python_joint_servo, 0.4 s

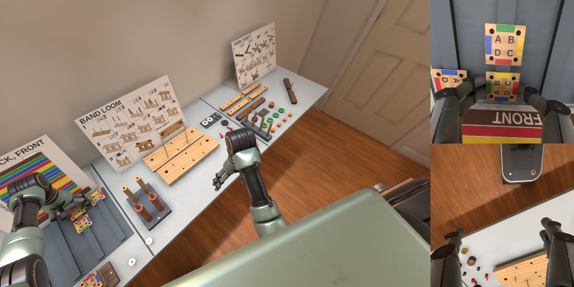R joints -1 -6 117 -6 -115 -93, 393 -216 135, 0 0 -100, 0 100 0, 126, tips 0 -75 146, 12 74 147, -12 74 147. L joints 32 17 46 15 -79 -80, 557 403 17, 0 0 -100, -38 92 0, 51, tips 0 34 145, 12 -34 146, -12 -34 146. Torso joints 887. Base. Camera 122 -27 787, 56 -23 -80, -38 -92 0
right.servo_j([-0.022, -0.101, 2.034, -0.111, -2.009, -1.620])
right.gripper.move(0.126)
right.move_thumb(0.000, -0.075, 0.146)
right.move_index(0.012, 0.074, 0.147)
right.move_middle(-0.012, 0.074, 0.147)
left.servo_j([0.559, 0.299, 0.803, 0.257, -1.387, -1.388])
left.gripper.move(0.051)
left.move_thumb(0.000, 0.034, 0.145)
left.move_index(0.012, -0.034, 0.146)
left.move_middle(-0.012, -0.034, 0.146)
torso.move(0.887)
base.move(0.000, 0.000, 0.000)

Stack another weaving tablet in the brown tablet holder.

left.servo_j([0.540, 0.304, 0.852, 0.263, -1.418, -1.380])
left.gripper.move(0.036)
left.move_thumb(0.000, 0.030, 0.145)
left.move_index(0.012, -0.030, 0.146)
left.move_middle(-0.012, -0.030, 0.146)
